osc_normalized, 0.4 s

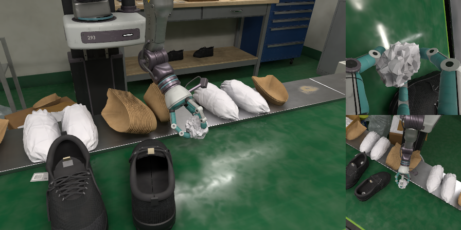R 481 188 842, 68 30 -67, 64 -69 34, 50, tips 0 -36 123, 26 15 123, -26 15 123. Camera 1000 -94 1230, -80 33 -51, 37 93 1

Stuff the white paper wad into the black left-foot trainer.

[0.059, -0.249, 0.423, 0.155, 0.166, -0.341, 0.41, 0.000, 0.000, 0.000, 0.014, -0.003, 0.007, -0.013, -0.010, 0.004]
